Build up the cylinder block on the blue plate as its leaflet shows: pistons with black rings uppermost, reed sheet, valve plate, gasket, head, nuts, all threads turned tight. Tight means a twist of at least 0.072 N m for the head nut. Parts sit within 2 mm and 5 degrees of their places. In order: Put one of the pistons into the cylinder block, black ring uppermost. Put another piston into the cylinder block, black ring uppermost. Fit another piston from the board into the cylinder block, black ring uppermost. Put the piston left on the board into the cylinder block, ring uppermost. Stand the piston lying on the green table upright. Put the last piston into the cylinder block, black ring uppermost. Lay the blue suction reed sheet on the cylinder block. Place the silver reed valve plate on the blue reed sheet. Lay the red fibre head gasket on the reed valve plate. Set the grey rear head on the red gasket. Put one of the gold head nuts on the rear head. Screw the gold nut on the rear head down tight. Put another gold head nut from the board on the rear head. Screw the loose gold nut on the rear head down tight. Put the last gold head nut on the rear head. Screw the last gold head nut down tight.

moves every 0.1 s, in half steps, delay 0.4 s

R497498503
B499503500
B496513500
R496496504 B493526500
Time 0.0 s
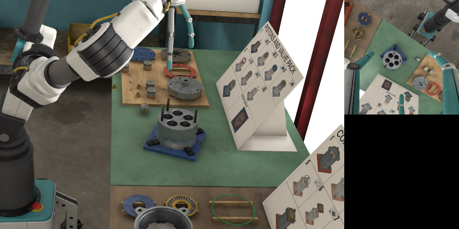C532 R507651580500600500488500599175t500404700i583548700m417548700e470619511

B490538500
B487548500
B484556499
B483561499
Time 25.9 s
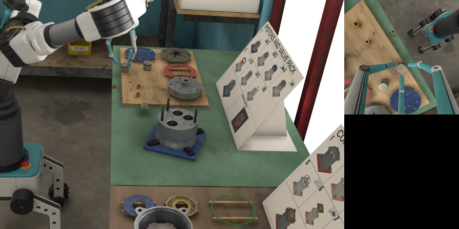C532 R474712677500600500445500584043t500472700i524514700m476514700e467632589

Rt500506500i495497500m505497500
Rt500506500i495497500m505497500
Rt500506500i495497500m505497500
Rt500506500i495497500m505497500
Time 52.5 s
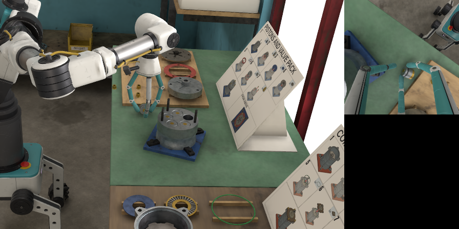C532 R496717605500600500486500599034t500476699i521511699m480511699e434656542

R497482503
R497484503
R497488503
R499492501
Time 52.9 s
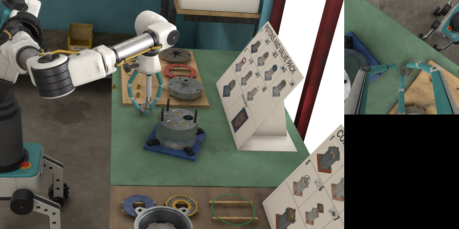C532 R496715605500600500486500599034t500476699i521511699m480511699e434655542

hold
hold
hold
R499500501
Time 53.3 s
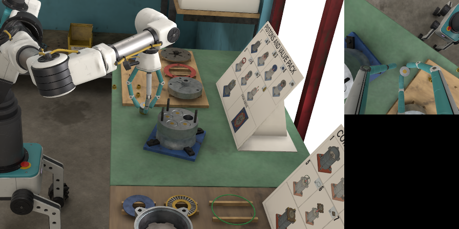C532 R496713605500600500486500599034t500476699i521511699m480511699e434655542

R499504501
R496510502
R496510502
Rt500499500i499500500m501500500
R499502501t500497500i502502500m498502500
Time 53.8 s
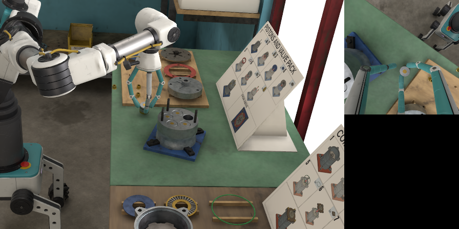C532 R496714605500600500486500599034t500476699i521511699m480511699e434655542

Rt500496500i503503500m496503500
R499500501i503503500m496503500
Ri502501500
R497498503
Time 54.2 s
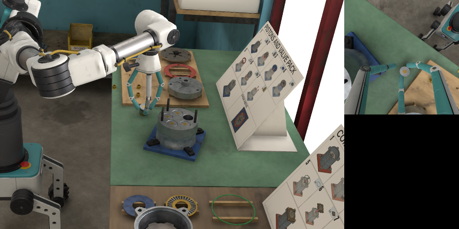C532 R496715605500600500486500599036t500475699i521512699m479511699e434655542

R496498507
R496496513
R497496516
R495496517e503494503
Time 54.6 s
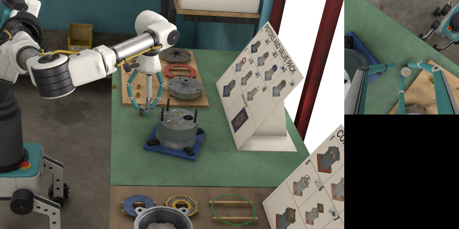C532 R496715605500600500486500599043t500472699i524514699m475514699e434655542

Re501496501
hold
hold
hold
